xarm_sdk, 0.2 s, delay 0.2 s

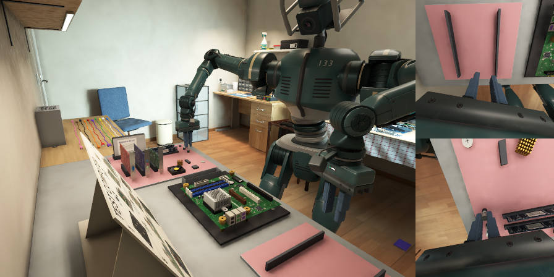R 222 -495 50, 0 1 -100, 96 -28 -1, 11. L 476 228 131, -1 1 -100, -52 -85 0, 24. Base. Camera 1000 319 443, -71 -63 -31, -66 75 1
right.set_servo_cartesian([221.9, -494.8, 50.0, -179.7, -0.6, 73.8])
right.set_gripper_position(86)
left.set_servo_cartesian([476.2, 228.3, 131.3, -179.9, 0.5, -31.5])
left.set_gripper_position(184)
base.move(0.0, 0.0, 0.0)

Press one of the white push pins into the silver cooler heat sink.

right.set_servo_cartesian([222.7, -494.1, 81.8, -179.6, -0.6, 73.8])
right.set_gripper_position(0)
left.set_servo_cartesian([476.2, 228.5, 131.0, -179.9, 0.5, -31.5])
